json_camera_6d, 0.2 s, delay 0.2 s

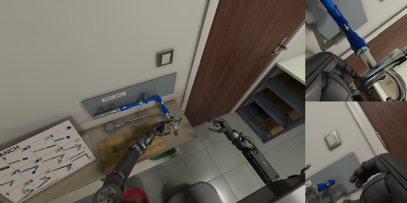R 316 129 756, -100 0 9, 1 -99 13, 28, tips 13 19 104, 20 59 105, 5 60 106, -8 34 55, -18 33 50. L 83 145 749, 99 -10 -13, 0 81 -59, 29, tips 13 -13 104, 12 -71 105, 5 -37 62, -9 -34 55, -18 -33 50. Base. Camera 826, -2 -59 -81
{"right": {"position": [0.316, 0.129, 0.756], "rotation": [-0.091, -0.131, -0.987, 0.012, -0.991, 0.130], "gripper": 0.028, "thumb": [0.013, 0.019, 0.104], "index": [0.020, 0.059, 0.105], "middle": [0.005, 0.060, 0.106], "ring": [-0.008, 0.034, 0.055], "little": [-0.018, 0.033, 0.050]}, "left": {"position": [0.083, 0.145, 0.749], "rotation": [-0.159, -0.581, -0.799, 0.004, 0.808, -0.589], "gripper": 0.029, "thumb": [0.013, -0.013, 0.104], "index": [0.012, -0.071, 0.105], "middle": [0.005, -0.037, 0.062], "ring": [-0.009, -0.034, 0.055], "little": [-0.018, -0.033, 0.050]}, "base": [0.000, 0.000, 0.000]}

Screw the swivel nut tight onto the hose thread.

{"right": {"position": [0.315, 0.129, 0.755], "rotation": [-0.092, -0.130, -0.987, 0.012, -0.991, 0.130], "gripper": 0.028, "thumb": [0.012, 0.019, 0.104], "index": [0.020, 0.059, 0.105], "middle": [0.005, 0.060, 0.106], "ring": [-0.008, 0.034, 0.056], "little": [-0.018, 0.033, 0.049]}, "left": {"position": [0.073, 0.138, 0.755], "rotation": [-0.159, -0.580, -0.799, 0.003, 0.809, -0.588], "gripper": 0.026, "thumb": [0.012, -0.013, 0.104], "index": [0.013, -0.065, 0.105], "middle": [0.005, -0.037, 0.062], "ring": [-0.009, -0.034, 0.055], "little": [-0.018, -0.033, 0.050]}, "base": [0.000, 0.000, 0.001]}
